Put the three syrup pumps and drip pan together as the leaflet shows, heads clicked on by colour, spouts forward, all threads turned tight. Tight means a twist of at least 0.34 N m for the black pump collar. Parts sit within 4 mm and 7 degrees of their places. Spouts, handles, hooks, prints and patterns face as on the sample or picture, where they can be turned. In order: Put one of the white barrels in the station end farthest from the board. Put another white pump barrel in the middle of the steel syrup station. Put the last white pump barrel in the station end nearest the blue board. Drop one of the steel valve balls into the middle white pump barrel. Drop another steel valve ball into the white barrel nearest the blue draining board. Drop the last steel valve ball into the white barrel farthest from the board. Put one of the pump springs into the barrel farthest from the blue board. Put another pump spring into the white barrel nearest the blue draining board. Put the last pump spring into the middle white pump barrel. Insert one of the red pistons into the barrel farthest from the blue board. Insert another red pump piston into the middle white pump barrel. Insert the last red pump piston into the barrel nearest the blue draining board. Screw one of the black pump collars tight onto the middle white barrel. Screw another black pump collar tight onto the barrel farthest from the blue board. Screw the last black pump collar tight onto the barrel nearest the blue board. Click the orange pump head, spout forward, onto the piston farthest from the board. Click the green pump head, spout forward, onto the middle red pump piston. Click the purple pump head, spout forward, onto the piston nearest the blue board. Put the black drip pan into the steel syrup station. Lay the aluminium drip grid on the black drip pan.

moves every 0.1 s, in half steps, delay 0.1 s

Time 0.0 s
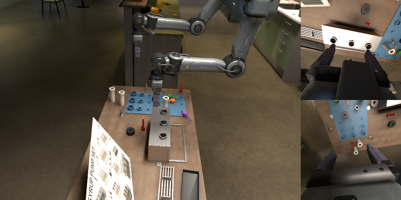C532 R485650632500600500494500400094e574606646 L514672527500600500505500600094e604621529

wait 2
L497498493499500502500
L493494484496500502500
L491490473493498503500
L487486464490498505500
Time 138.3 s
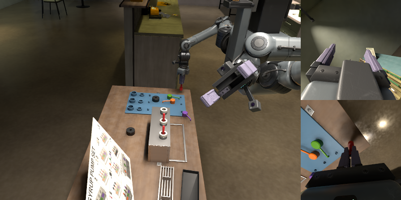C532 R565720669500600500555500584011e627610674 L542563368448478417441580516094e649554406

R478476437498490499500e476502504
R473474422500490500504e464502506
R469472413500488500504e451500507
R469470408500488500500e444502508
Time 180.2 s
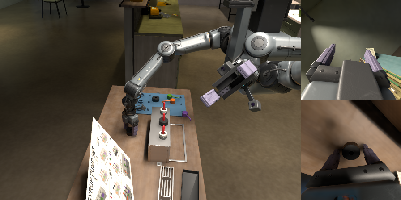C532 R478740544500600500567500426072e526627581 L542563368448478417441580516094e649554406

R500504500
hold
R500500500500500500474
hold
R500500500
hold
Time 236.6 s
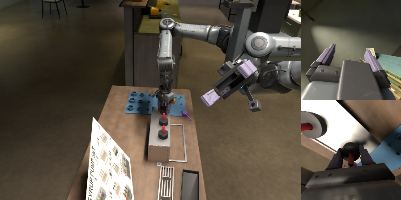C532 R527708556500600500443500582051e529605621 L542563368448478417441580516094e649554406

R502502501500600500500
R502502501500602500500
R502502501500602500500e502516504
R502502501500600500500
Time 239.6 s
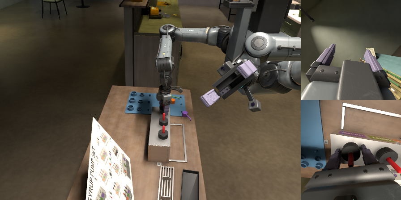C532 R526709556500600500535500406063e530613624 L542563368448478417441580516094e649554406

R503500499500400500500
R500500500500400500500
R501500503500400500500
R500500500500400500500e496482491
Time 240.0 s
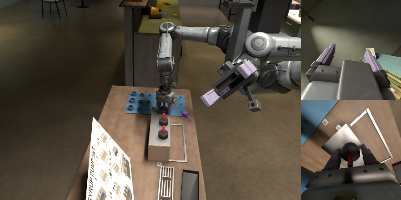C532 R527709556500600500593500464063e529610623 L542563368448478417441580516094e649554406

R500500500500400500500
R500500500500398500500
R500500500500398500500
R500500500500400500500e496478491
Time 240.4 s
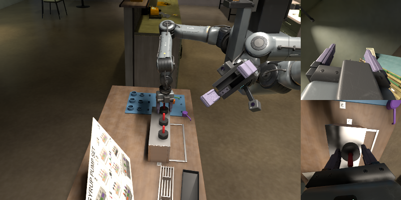C532 R527709556500600500592500540063e529606621 L542563368448478417441580516094e649554406

R499500502500400500500
R500500500500400500500
R500500500500400500500
R500500500500400500500e498482492
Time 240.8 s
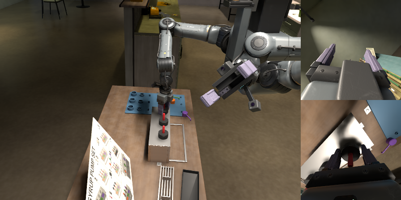C532 R527709556500600500547500588063e528603620 L542563368448478417441580516094e649553406

R499500502500400500500
R500498500500400500500
R500500500500400500500e498478492
R500500500500400500500
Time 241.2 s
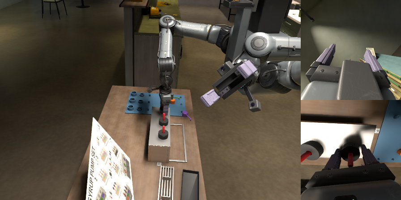C532 R527709556500600500474500596063e528600618 L542563368448478417441580516094e649554406

R500500500500400500500e501500503
R500500500500400500500
R500500500500400500500
R498498499500398500500e500500500
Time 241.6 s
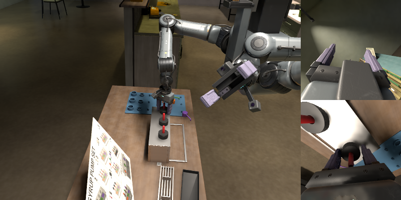C532 R527709556499600500410499543063e528597617 L542563368448478417442580516094e649554406

R498500499501400498500
R500502500501400498500
R498500499500398500500e501506503
R500500500500400500500
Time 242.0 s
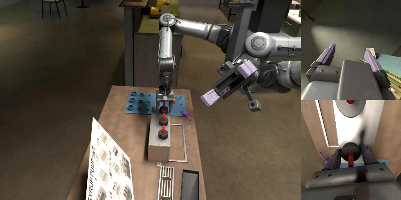C532 R526709556500600500403500477063e528596616 L542563368448478417441580516094e649554406

R502500501500400500500
R499498497498400499500
R500500500501408498500
R500500500500442500500
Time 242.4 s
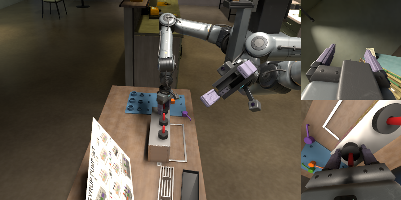C532 R527709556500600500446500416063e528596616 L542563368448478417441580516094e649554407

R500500500500480500500
hold
R500500500
R500500500500500500481
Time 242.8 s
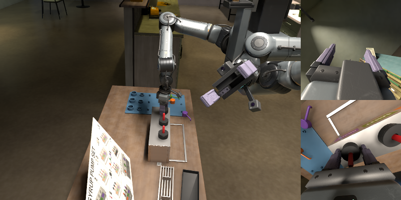C532 R526709556500600500469500405063e528594615 L542563368448478417441580516094e649554407

hold
hold
hold
hold
hold
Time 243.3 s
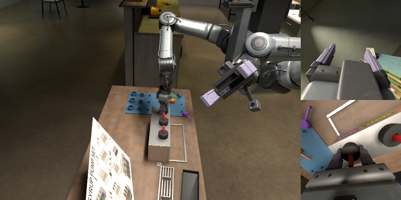C532 R526709556500600500469500405051e528594615 L542563368448478417441580516094e649554407

R500500500500508500500
R500500500500544500500
R500500500500580500504
R500500500500596500500
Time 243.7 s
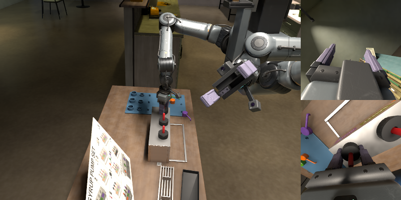C532 R526709556500600500448500414050e528595615 L542563368448478417441580516094e649554407

R500500500500600500500
R500500500500600500500e502516513
R500500500500602500500
R500500500500602500500
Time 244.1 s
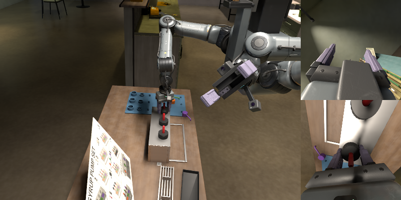C532 R527709556500600500404500473051e528600618 L542563368448478417441580516094e649554406

R500500500500600500500e502514508
R500500500500600500500
R499500502502602501500
R499500502502602501500
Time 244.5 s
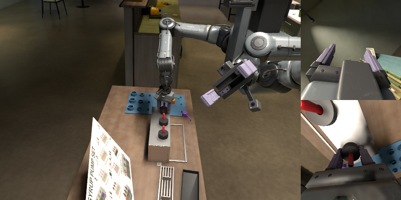C532 R527709556500600500417500556051e529605621 L542563368448478417441580516094e649553406

R499500502502600501500
R499500502502600501500e501512503
R499500502502600501500
R501500503502600501500
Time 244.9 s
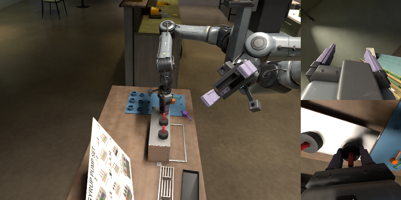C532 R527709556500600499479501598051e529608622 L542563368448478417442580516094e649553406

R501500503502600501500
R502500501502600501500e501510503
R502500501503600499500
R502500501503600499500e499508497
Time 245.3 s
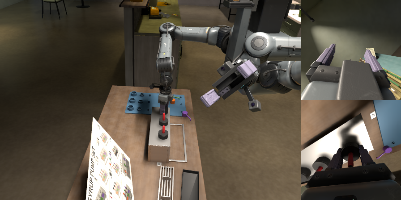C532 R527709556500600499553501585051e530612624 L542563368448478417441580516094e649554406

R502500501501602498500e497490493
R502500501501602498500
R502500501501600498500
R502500501501600498500e501504503
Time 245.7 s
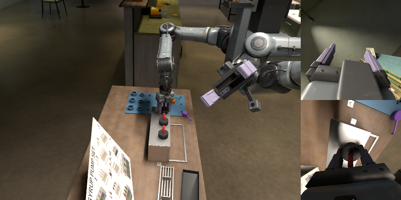C532 R527709556499600500594501533051e530611623 L542563368448478417441580516094e649554406

R502500501501600498500e496486491
R502500501501602498500 Le499502497
R502500501501602498500e500506500
R502500501500600500500e501504503
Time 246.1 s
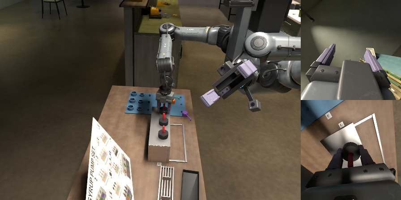C532 R526709556499600500591501459051e530612623 L542563368448478417441580516094e649553406

R500500500498606499500e499492497
R498500499499608502500
R497500498500600500500e500504500
R500500500500566500500
